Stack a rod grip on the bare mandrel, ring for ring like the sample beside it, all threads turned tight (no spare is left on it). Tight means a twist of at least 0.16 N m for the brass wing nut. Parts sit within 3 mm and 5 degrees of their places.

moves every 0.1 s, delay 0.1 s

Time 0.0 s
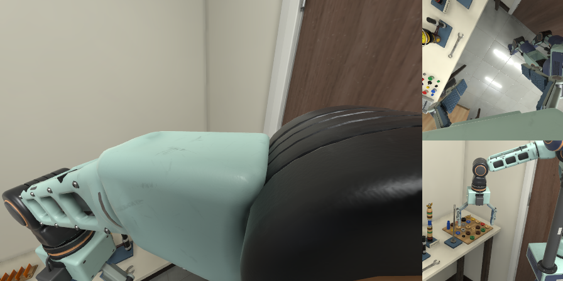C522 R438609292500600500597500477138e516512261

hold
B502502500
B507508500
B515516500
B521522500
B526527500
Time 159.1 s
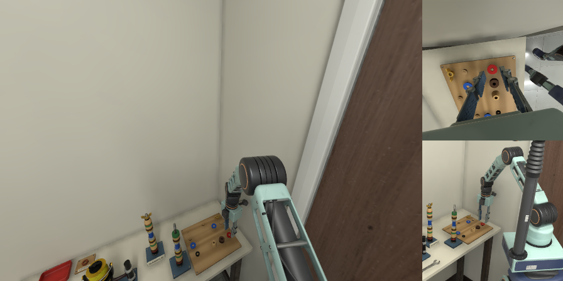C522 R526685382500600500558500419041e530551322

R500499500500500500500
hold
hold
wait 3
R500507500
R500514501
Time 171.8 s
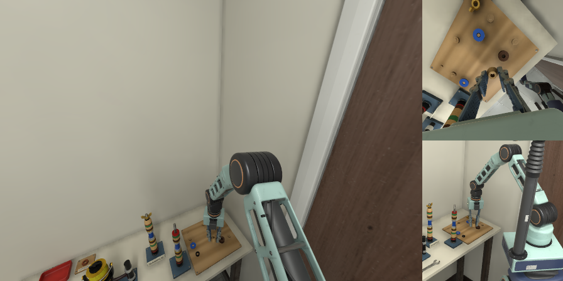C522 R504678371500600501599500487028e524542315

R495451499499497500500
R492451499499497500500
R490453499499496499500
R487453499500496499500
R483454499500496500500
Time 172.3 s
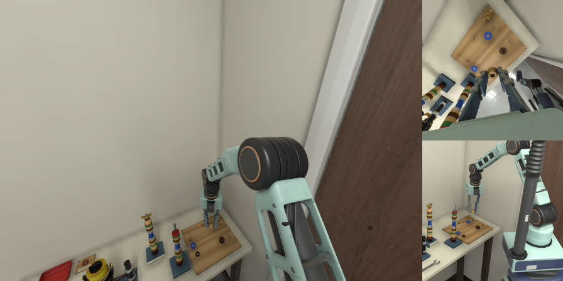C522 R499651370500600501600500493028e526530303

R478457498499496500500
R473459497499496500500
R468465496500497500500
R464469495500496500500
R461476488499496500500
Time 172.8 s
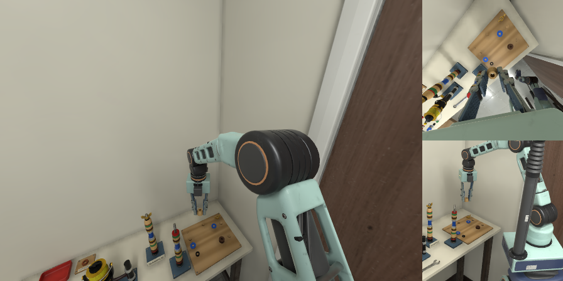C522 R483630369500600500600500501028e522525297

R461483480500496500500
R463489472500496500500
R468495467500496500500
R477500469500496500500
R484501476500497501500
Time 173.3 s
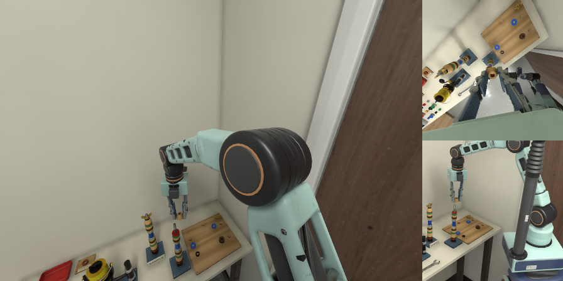C522 R465625354501600501600499508028e516522290

R493501488
R498501496
hold
hold
hold
R500502500
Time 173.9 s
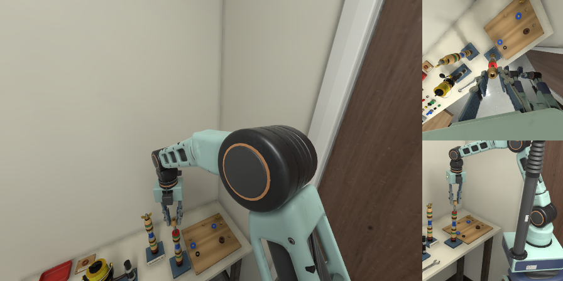C522 R463625351500600500600500509028e516522288

R500504500
R500506500
R500506500
R500504500
R500502500
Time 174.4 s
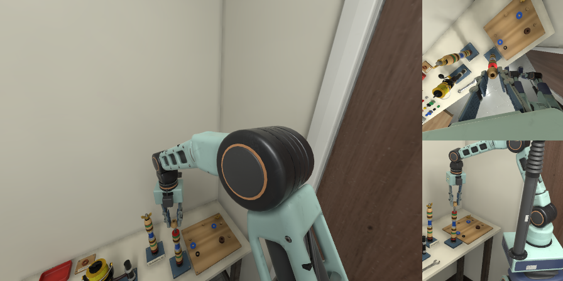C522 R463628351500600500600500509028e516522289

hold
hold
hold
R500508500
R500517501
R499522501
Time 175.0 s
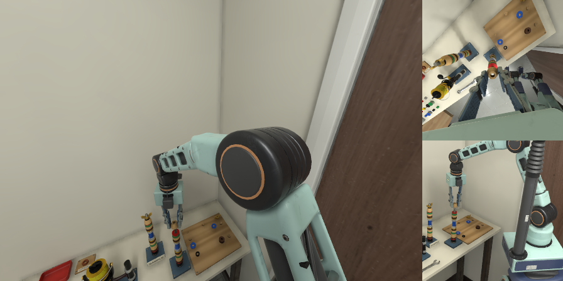C522 R463632351500600500600500509028e515523291

R500521500
R500514500500500500500
R500507500500500500514
hold
hold
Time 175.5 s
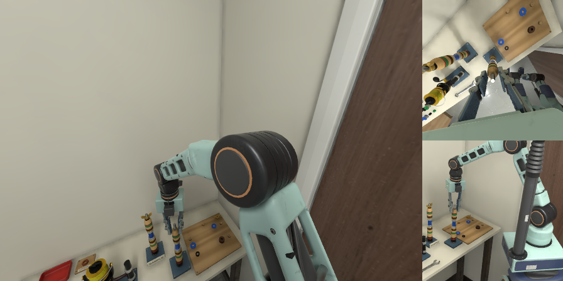C522 R463638351500600500600500510041e514525293

R500500500
hold
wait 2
R499498513e501506510
R499498526
R503505531
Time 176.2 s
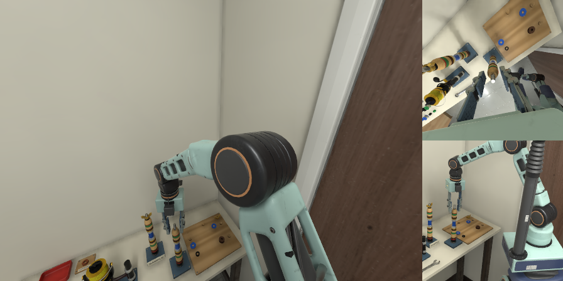C522 R462637355500600500600500509042e514527297

R508513528500499500500
R517525523500498500500
R524536517500497500500
R526542512501496500500
R525544508501495500490
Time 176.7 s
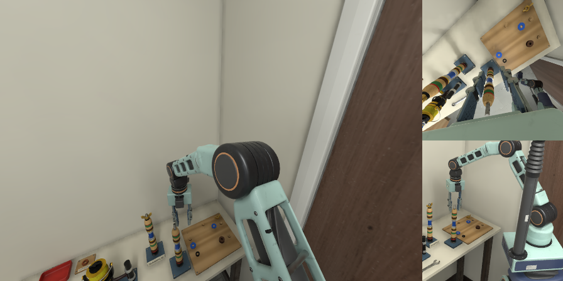C522 R471650367500600499599500513042e515536307

R523545502500494500500
R520547496500493500500
R516547489501491500500
R512544485501490500500
R508536484500491500500
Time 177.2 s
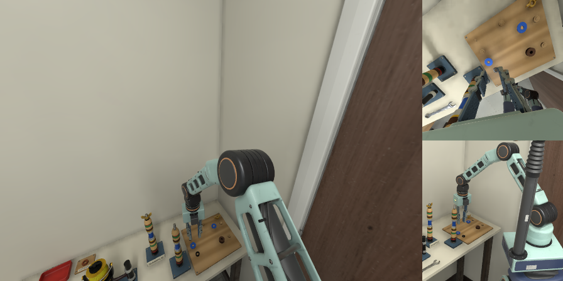C522 R482676365500600500596500527032e517544315

R505527486500493500500
R502514491
R500504497
R500500500500500500500
R500500500
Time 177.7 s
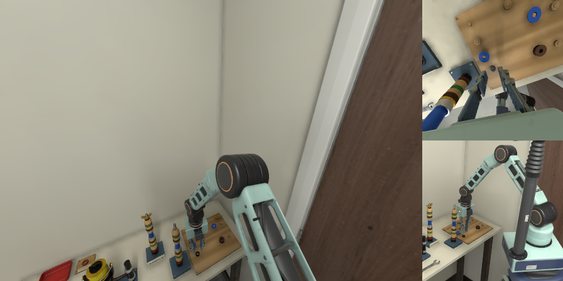C522 R484685360500600500594500535032e516546316

hold
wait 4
R500507500
R500514500
R500518500
R500517500
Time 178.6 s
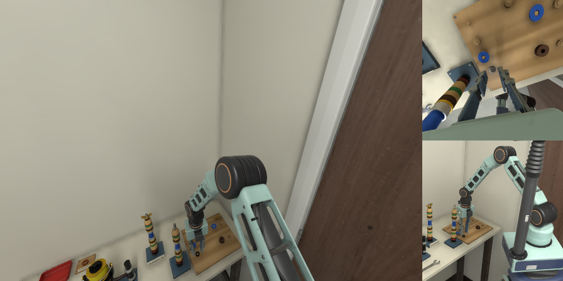C522 R484689360500600500594500535032e515549318

R500512500
hold
R500501500
R500500500500500500482
hold
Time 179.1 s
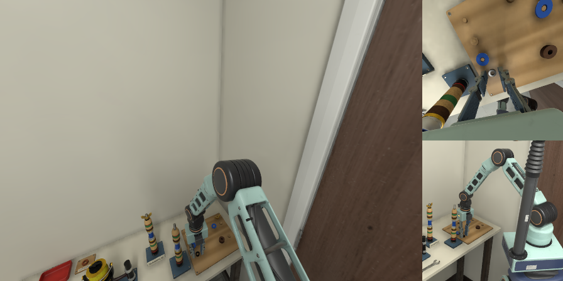C522 R484694360500600500594500535032e514551319

hold
hold
hold
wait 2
R500500500500500500490
hold
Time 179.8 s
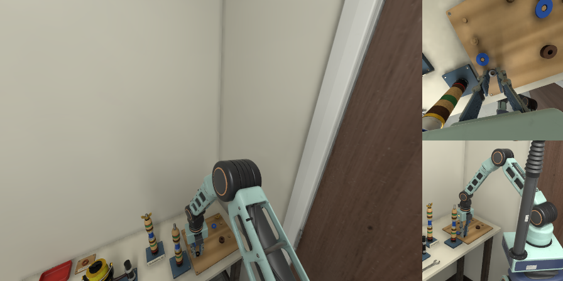C522 R484694360500600500594500535020e514551319

hold
hold
hold
R502488500
R504473501500501500500
R505459502500503500500
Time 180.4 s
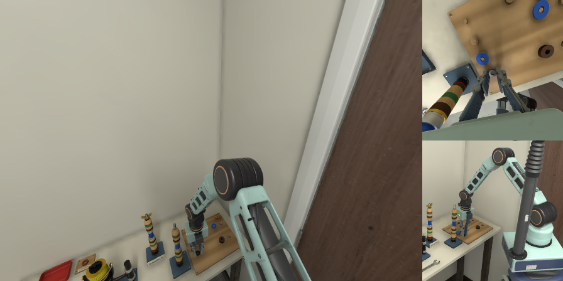C522 R484690360500600500594500534020e515550318

R506453503500504500500
R505449504500504500500
R503450503499503500500
R501450504499503500500
R499450504499504500500
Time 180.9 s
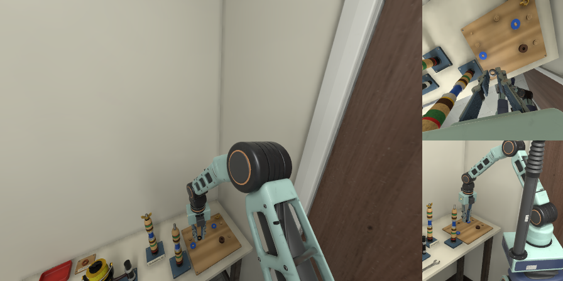C522 R486661362500600500596500528020e522532306

R497450505500504499500
R494451505500504499500
R488452507499504500500
R482455506499505500500
R475463502500505500500
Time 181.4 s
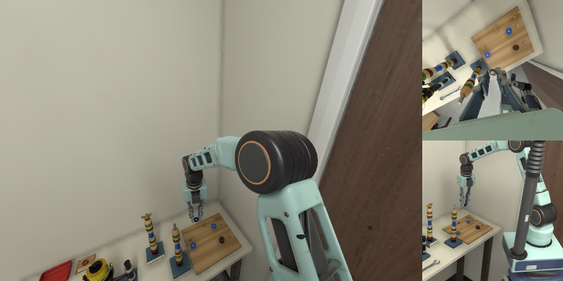C522 R482636365500600500598500520020e524526298

R470472494500504500500
R468483480500505500500
R468492469500505500500
R474498468500504500500
R482501475500503500500
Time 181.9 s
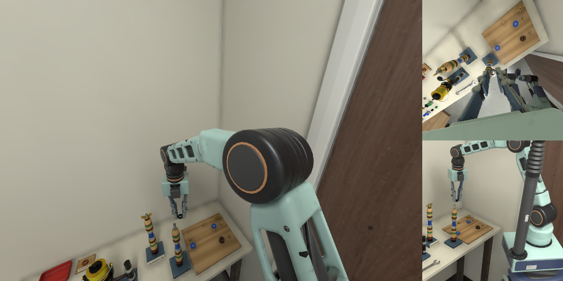C522 R465625355501600500599499511020e517523291

R491501486
hold
hold
hold
hold
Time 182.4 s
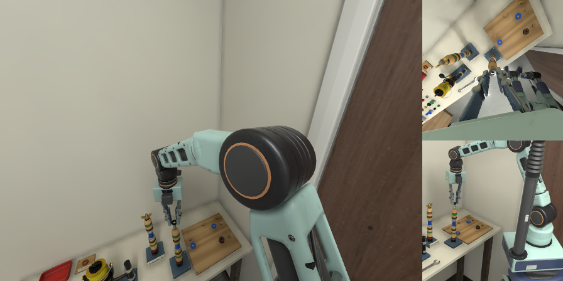C522 R463625351500600500600500510020e517522289

R500502500
R500504500
R500505500
R500505500
R500505500
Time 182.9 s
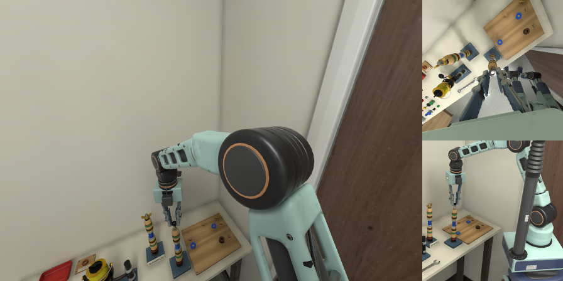C522 R463627351500600500600500510020e516522290

R500504500
hold
hold
hold
R500508500
R500516500
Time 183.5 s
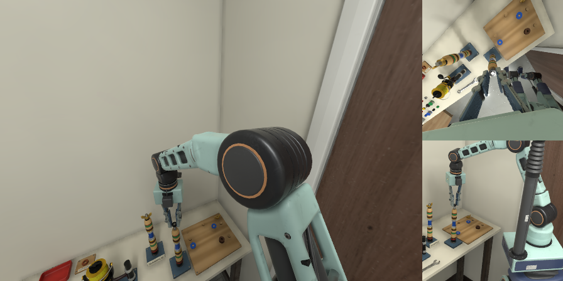C522 R463628351500600500600500510020e516523290

R500514500
R500506501500500500511
R500501500
hold
hold
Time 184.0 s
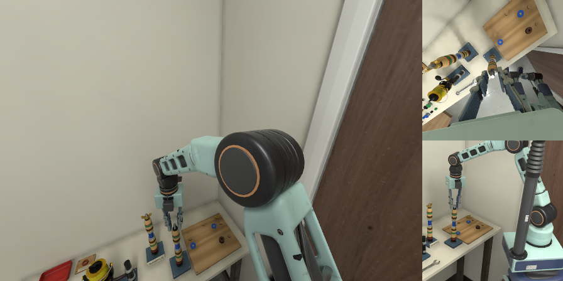C522 R463633351500600500600500510031e515524292

R500500500
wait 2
R499499513
R499498525500501500497
R503503532500503500497
R508509533500506501500
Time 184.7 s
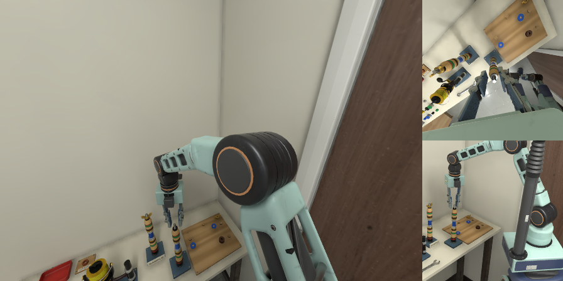C522 R462633358500600500600500508028e514528297

R516518531500511501500e504516521
R523526530500515500500
R527530528501516500500
R528531528501517500500
R528530528501517500500
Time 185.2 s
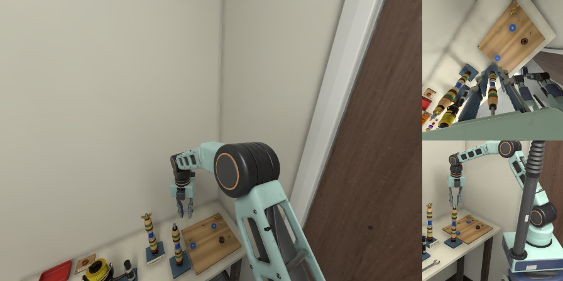C522 R474645374500600500599500484028e516537308

R528530529501517500500
R527530529501517500500
R528531529500517500500
R527531528500517501500
R528531529501517501500
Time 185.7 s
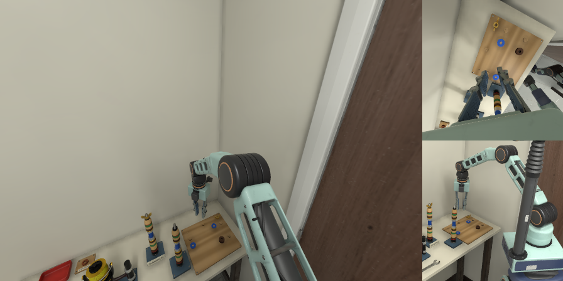C522 R489662390500600499588499453028e518551320

R528530529501517500500
R528531528501517500500
R528531528501516500500
R527529528501516500500
R522524523501514500500
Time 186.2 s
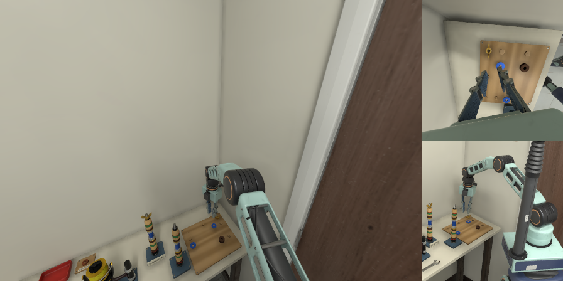C522 R505679406500600499569500428028e522570330

R516518517501510500500
R508509509501505500500
R503503503
hold
hold
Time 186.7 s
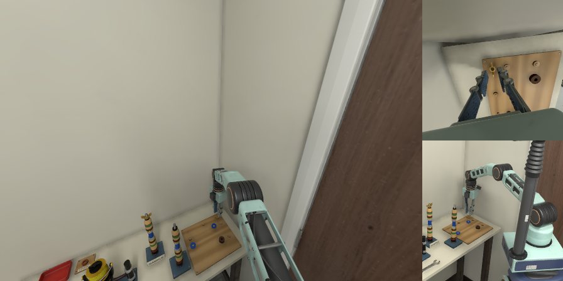C522 R510685412500600500559500419028e524578333

hold
hold
hold
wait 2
R500507500500501500500
R499514500500502500500
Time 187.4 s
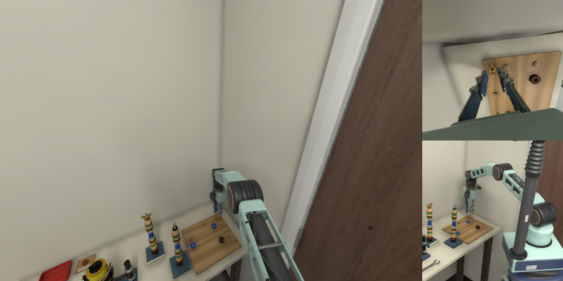C522 R510686412500600500559501419028e524578333

R499518500
R499516501500502500500
R500512501
R500506501
hold
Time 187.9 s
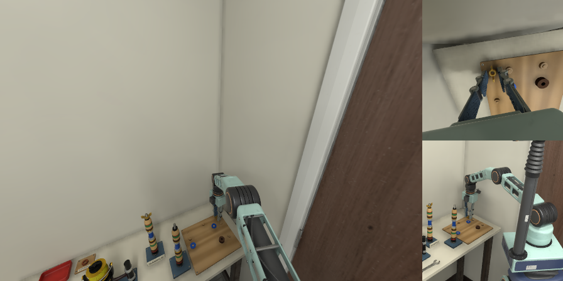C522 R510694412500600500557500418028e524584334

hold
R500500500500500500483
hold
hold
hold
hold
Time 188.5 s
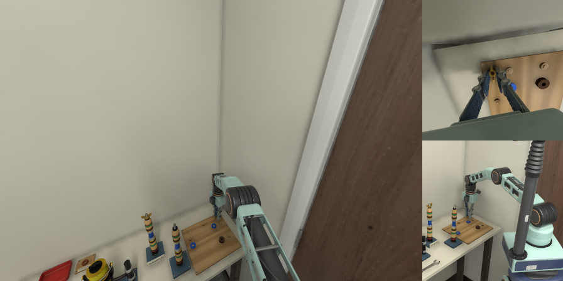C522 R510694412500600500557500418018e524584334

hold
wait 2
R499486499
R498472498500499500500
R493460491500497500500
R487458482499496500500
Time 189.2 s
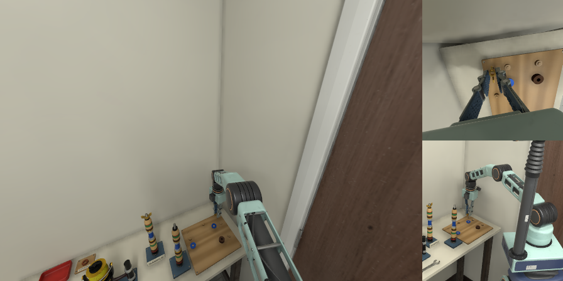C522 R509683410500600501559501419019e523574332

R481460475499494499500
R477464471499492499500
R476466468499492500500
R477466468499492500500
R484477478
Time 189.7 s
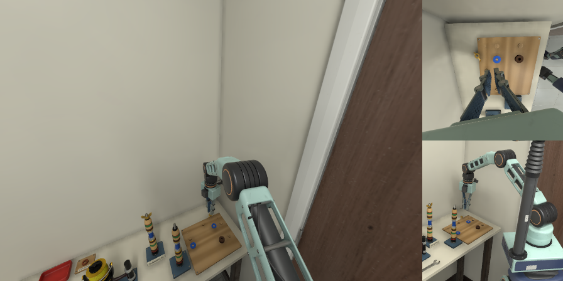C522 R497663395500600501569501428011e519550320

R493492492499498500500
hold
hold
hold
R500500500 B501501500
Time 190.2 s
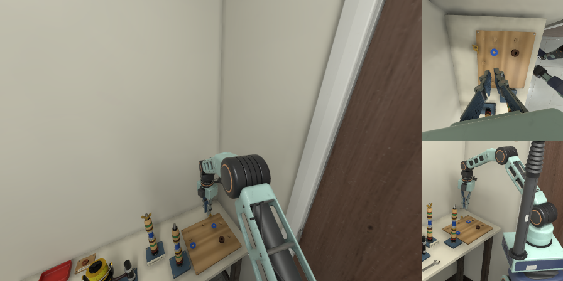C522 R495660393500600500570500429011e518548319

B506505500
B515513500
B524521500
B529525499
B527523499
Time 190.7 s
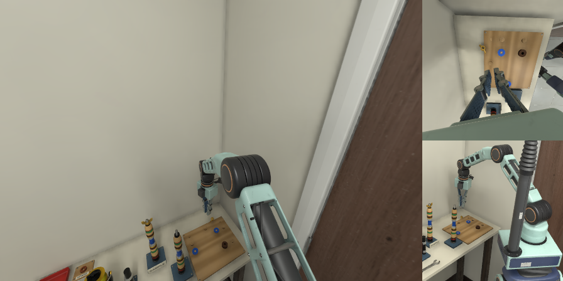C522 R495660393500600500570500429011e519548318

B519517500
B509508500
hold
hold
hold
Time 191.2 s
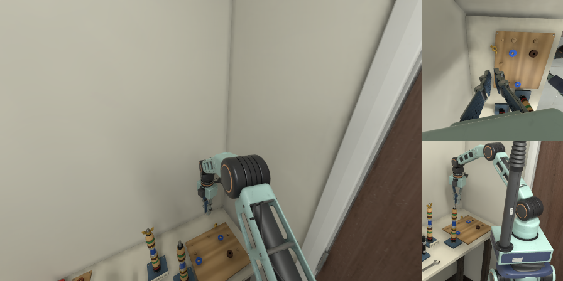C522 R495660393500600500570500429011e518548319

hold
hold
hold
R501503501499504500540
R503507502499509500540
R504511502499513500540
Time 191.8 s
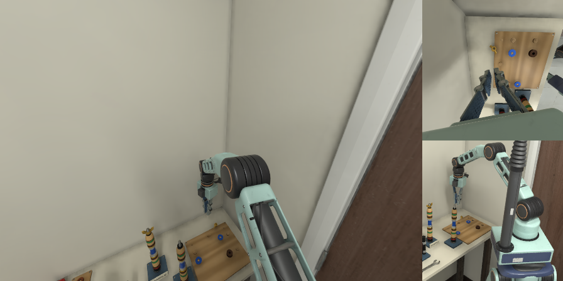C522 R496661393500600499567499426016e518550319

R505512503499516500533
R505513503498516500500
R506514503498516501500
R506513503499517501500
R506512502499517500500
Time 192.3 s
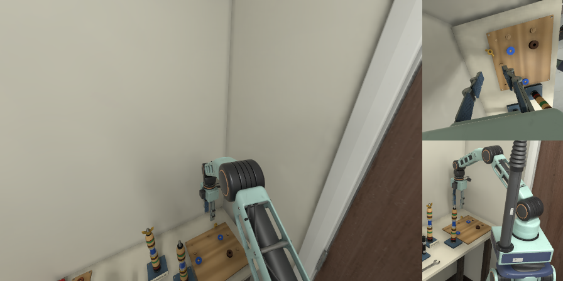C522 R499668394499600496542497409054e518555323

R505512503499516500500
R505513503499516501500
R505513503499516501500
R506513503499516501500
R506513503499516501500
